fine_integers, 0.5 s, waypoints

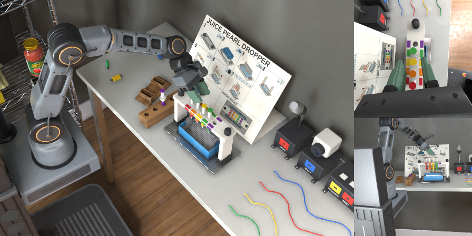R 531 -203 249, 20 -60 -77, -95 -32 1, 32. Base. Camera -121 -1059 1471, 34 52 -78, 84 -55 0
53136,-20288,24870,21405,-15316,7633,3232,0,0,0

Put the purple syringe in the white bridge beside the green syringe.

48536,-3020,21012,22416,-13499,8618,3232,1,0,-2
